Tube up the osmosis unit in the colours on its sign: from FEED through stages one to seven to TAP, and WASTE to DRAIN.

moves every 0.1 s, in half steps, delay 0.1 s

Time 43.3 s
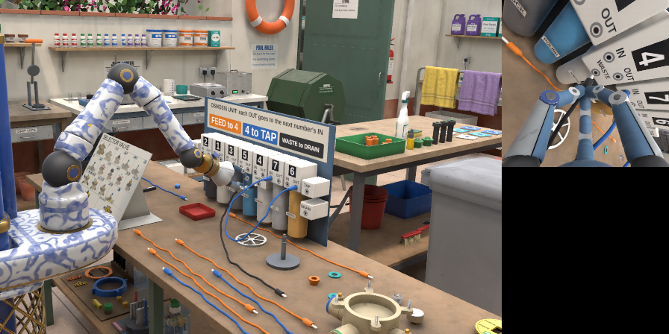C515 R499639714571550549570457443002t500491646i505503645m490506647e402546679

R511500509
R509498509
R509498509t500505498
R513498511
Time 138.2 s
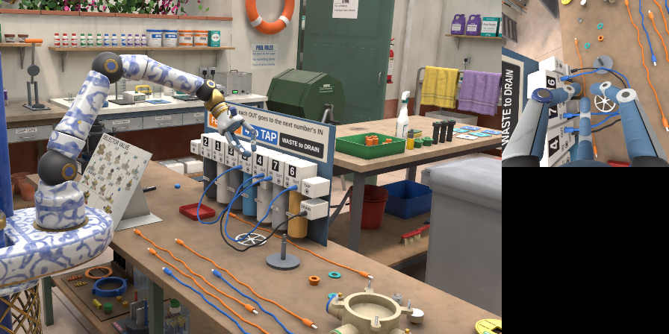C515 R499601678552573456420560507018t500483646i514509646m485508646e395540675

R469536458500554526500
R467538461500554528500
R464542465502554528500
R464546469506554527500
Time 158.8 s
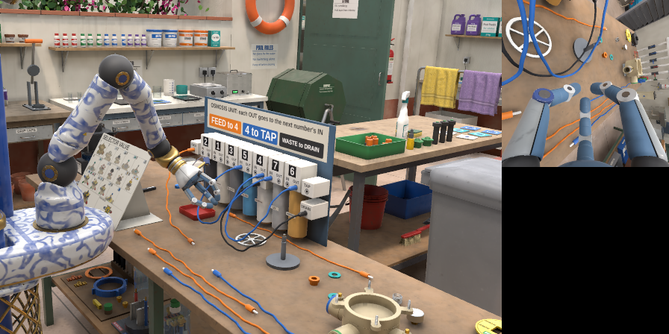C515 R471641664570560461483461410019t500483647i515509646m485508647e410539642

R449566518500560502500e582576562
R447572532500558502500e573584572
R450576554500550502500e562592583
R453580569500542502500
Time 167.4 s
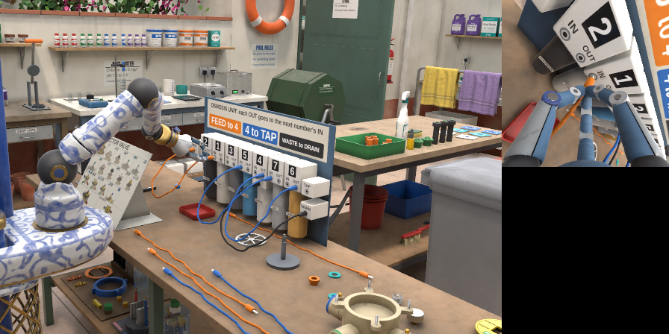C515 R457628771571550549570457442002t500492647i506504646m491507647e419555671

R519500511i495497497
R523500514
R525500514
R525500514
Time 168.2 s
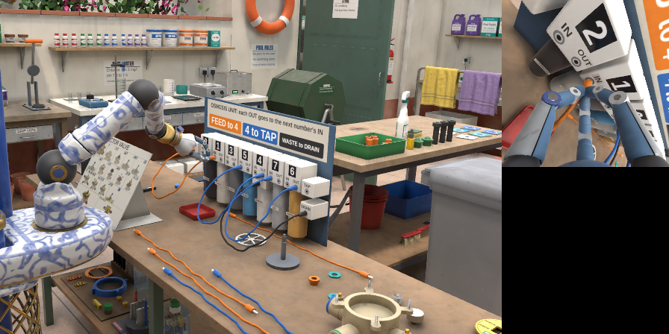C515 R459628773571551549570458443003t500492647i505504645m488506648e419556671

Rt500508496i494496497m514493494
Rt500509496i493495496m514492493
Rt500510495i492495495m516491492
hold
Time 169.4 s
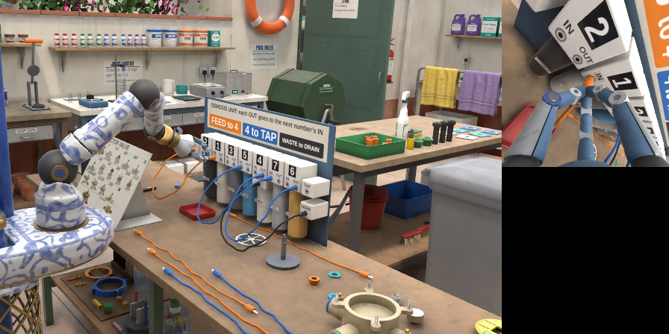C515 R458629771571550549570457442000t500493647i506504646m494506647e419555671

Rm508494495
Rt500504498i497498498m504496497
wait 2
R500500500500498500500t500499499i500500499m500498498
R500500500500496498500t500491500i507504501m493502500
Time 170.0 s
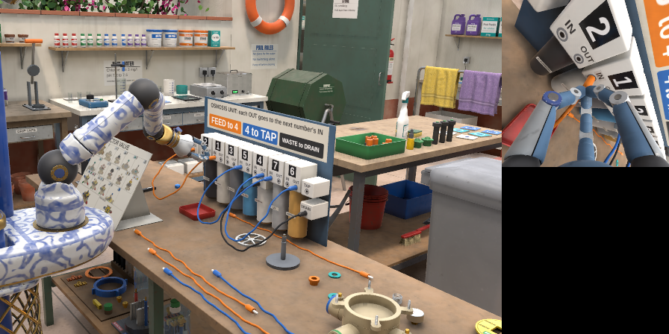C515 R458629771571550549570457442000t500493646i506504646m494506647e419555670

R502502500500494498500t500488500i510505501m490504500
R504504500500494500500i509505501m489504501
R506506500500494500500m490503501
R504506500502494498500m496502500
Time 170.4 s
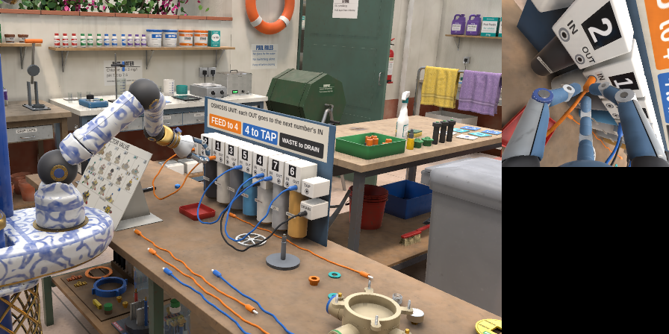C515 R458629771570550552572457445020t500481646i515509646m484509646e420556669

R500508498m500501500
R498508496500498500500m501500500
R498504498500498500500
hold
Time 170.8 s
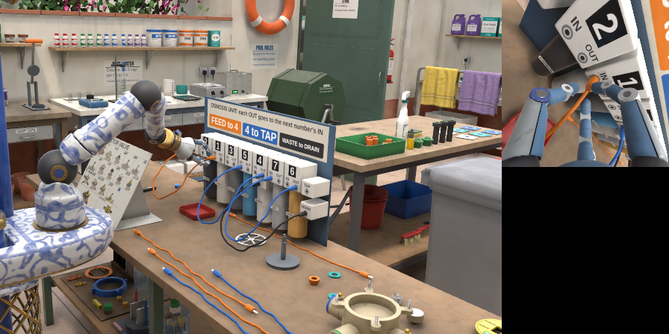C515 R458631771568549554573457447023t500481646i517510646m483510646e421556669

hold
R504500504
R508500507t500502500i498499500m502499500
R508500507t500505500i496498500m504498500
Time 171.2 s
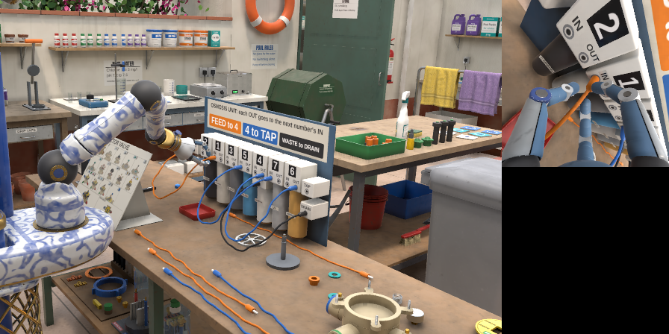C515 R459631772568549555573457447023t500481646i517510646m483510646e421557669

Ri501500500m504498500
R502502502t500505500i501501500m504497500
R502502502t500505500m504497500
Rt500505500m504497500
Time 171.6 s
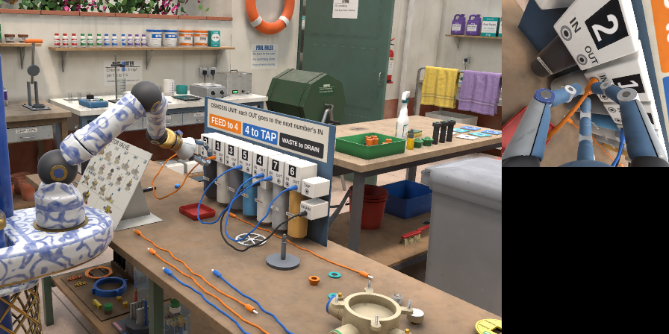C515 R460631772568548555573457447016t500487646i517510647m487507647e421557669

R502498500t500505500m504498500
Rt500505500m505498500
R502496502t500505500m503499500
R504496502t500507496i491495496m509495495
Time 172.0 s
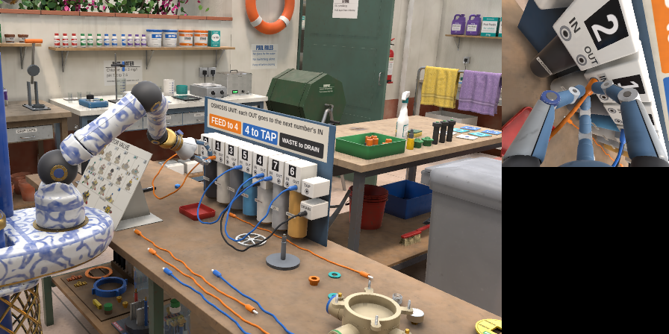C515 R460631773568549555573457447010t500492647i517510647m490506647e421557669

R506496502t500515491i481489490m520489487
R510496505t500521486i473484483m528484479
R514498507i474485483m528484479
R519500509
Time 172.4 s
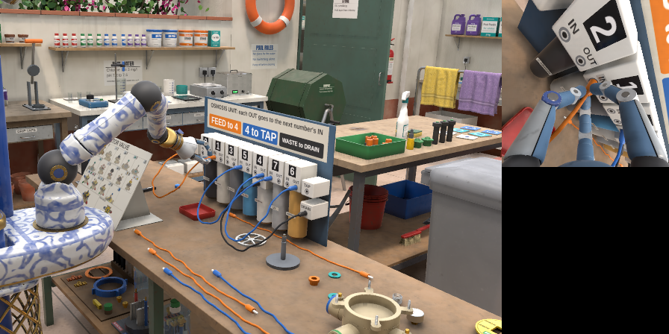C515 R460630773568549555573457447006t500493646i514508646m491504647e421557670

R525500512
R529500514498502498500
R533502516
R537502521
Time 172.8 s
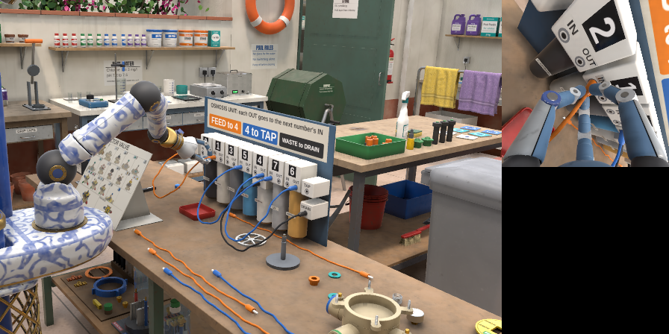C515 R460630773568549554573456448006t500492646i513507645m490503647e421557670

R541502521
R541504521
hold
hold
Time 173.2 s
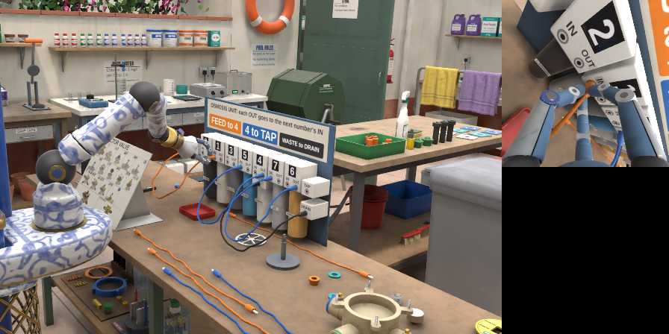C515 R461630774568549554573456448007t500491647i511507644m487500647e421557670

hold
R525506512i479487486e510514501
R514504505
R508504501
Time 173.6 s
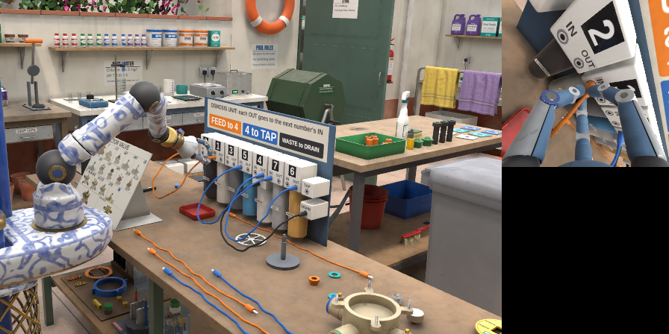C515 R460630774568549554573456448007t500491647i510507644m487499647e421558670

R508504501
R514504503
R518502505
R523504508
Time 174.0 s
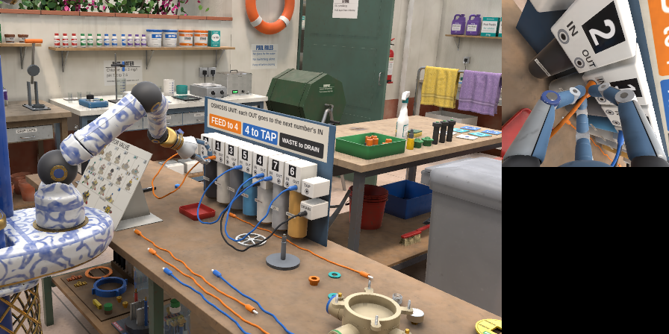C515 R460630774569548554573456447007t500492646i511508644m488499647e421558670

R527504510
R531504512
R535504515
R539506517
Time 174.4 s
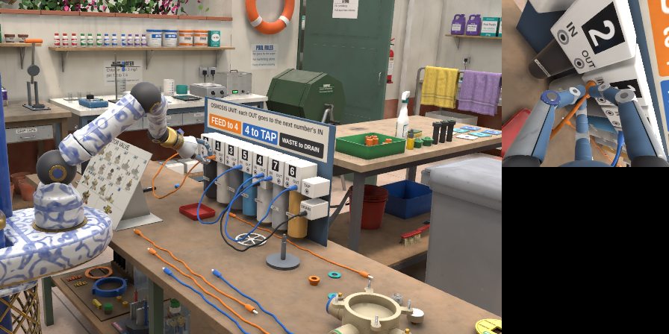C515 R460630774568548555573456448007t500492646i510508643m487498647e421558670

R541506517
R537510509i484487489m528498483
hold
hold
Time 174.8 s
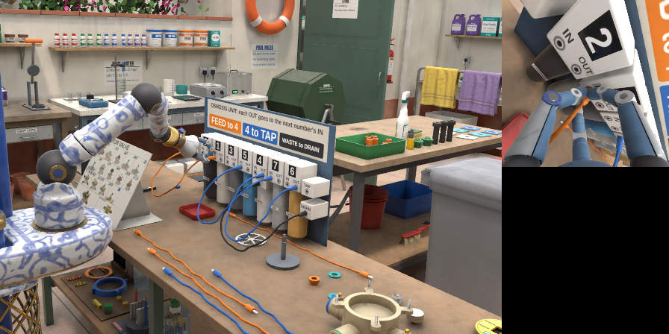C515 R462629776568548555573456448004t500495645i507507641m490489642e422559671

hold
hold
hold
R530510498
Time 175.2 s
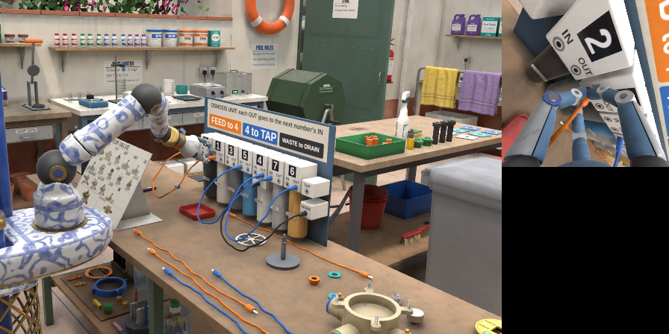C515 R462629777568548555573456448004t500495645i506507641m490488642e422559671

Rm526498485
R523510494t500514491i487490492m523500487
R511508489t500501497i498496499m511506496
R507508486t500489501i508502504m496514503
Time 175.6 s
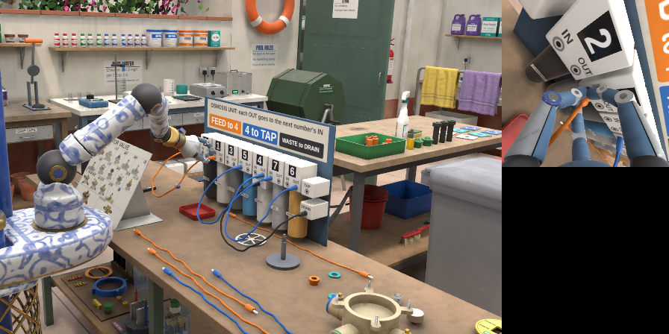C515 R462629776569547555573456448004t500495645i507507642m489488642e421558671

R507508488t500486502i510504505m491517504
R505506488t500486503i509505505m491519505
R497500492i506504503m493515503
R490498495t500498500i502501501m500509501
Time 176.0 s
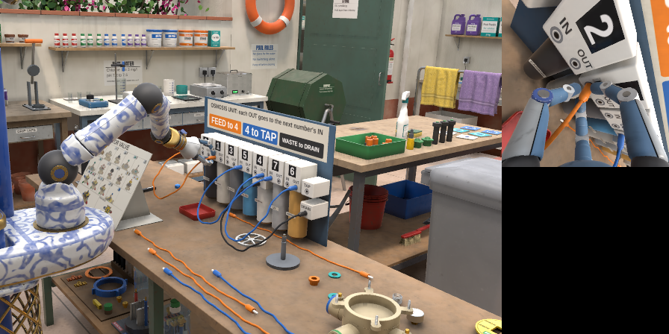C515 R463631774569548554572456447024t500480647i517510647m481505646e422558670

R488498495t500501500i499500500m503503500
R488500493i498499499
R490502493t500501500
R494504494m501499500
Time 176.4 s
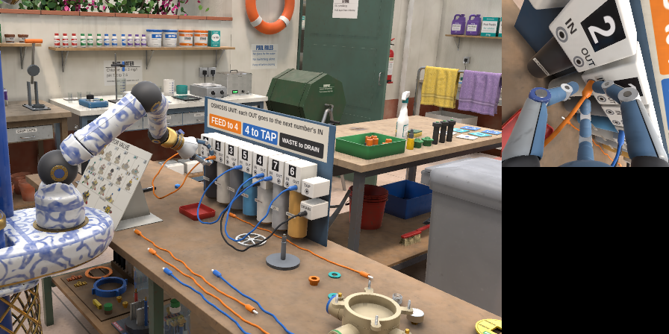C515 R460631773569548554572456447025t500480647i517510647m482510647e421557670

R494506494
hold
hold
hold
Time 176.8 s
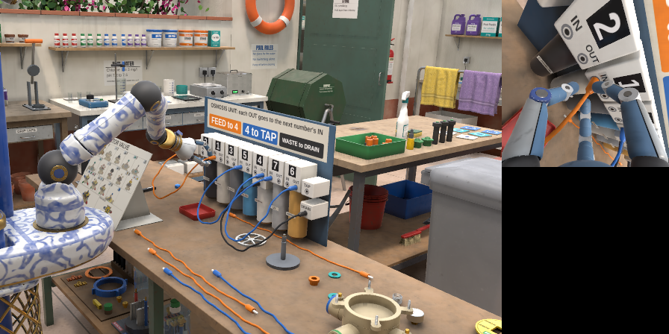C515 R459631772569548554572456447024t500480647i518510647m483510647e421557670

R500502500502500502500t500505500m504498500
Rt500506500i499500500m505497500
Rt500506500m505497500
Rt500506500m505497500
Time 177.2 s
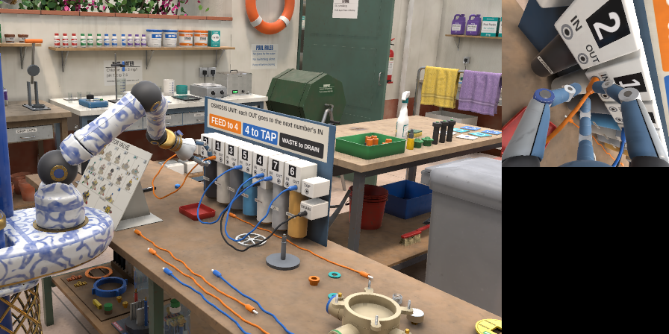C515 R459632772569549554573457447018t500486647i518511647m487507647e421557669

R502500502t500506500m505497500
R504500502t500506500m505497500
Rt500506499m505497499
R502498500t500506499m506497499
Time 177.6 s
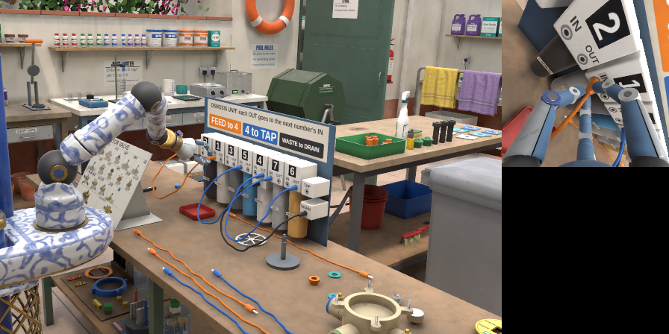C515 R460632772569549554573457447010t500493647i518510647m492505647e421557670

R504498502t500502499i498499499m503499499
R506496502t500509495i488493494m513493492
R510498505t500517490i478487488m522487484
R514498507t500522486i472484482m528484477e508510501
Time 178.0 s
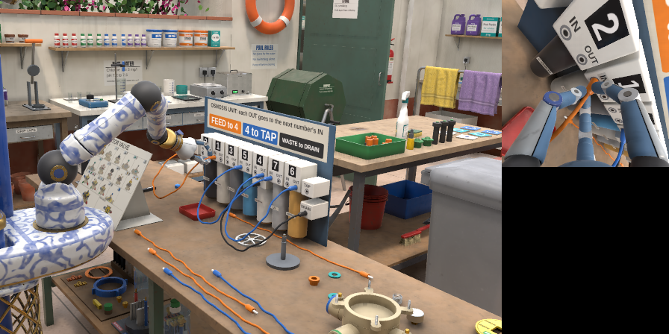C515 R460631773568549554573457447006t500494647i517509646m493504647e421557670

R517500509
R523502512
R527502514i474485483
R533502516
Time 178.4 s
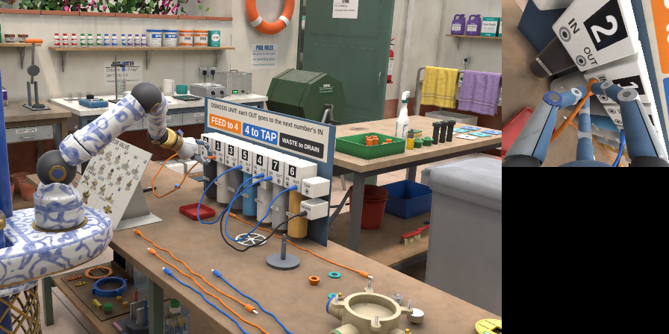C515 R460631773568548555573457447005t500494646i515510645m492501646e422558670

R537504517
R541504519
hold
hold
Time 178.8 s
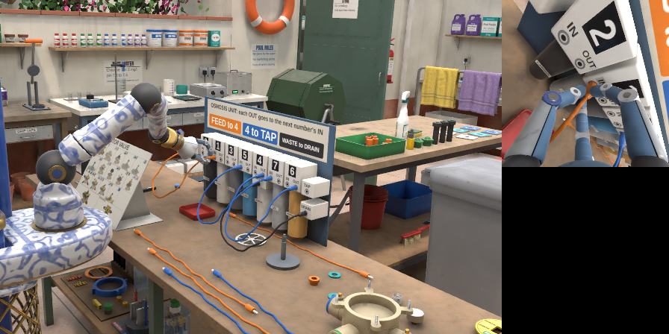C515 R462630775568548555573457447006t500493647i509509642m489492645e422559671

Ri482486489m531496481
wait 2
R528510500
R522510496t500520488i483488490m528499484
R511510491t500518489i485489492m526500486
